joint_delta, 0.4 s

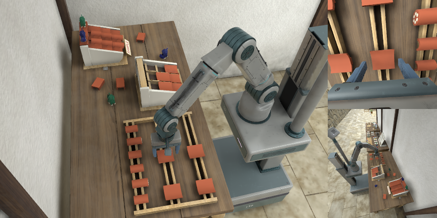R joints -15 27 6 103 -3 50 115, 529 165 60, -1 1 -100, 100 -6 -1, 80. Torso joints 409. Base. Camera 690 795 1169, -14 -60 -79, -97 23 1

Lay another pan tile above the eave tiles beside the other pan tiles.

R496520496514494462500500 B500500500
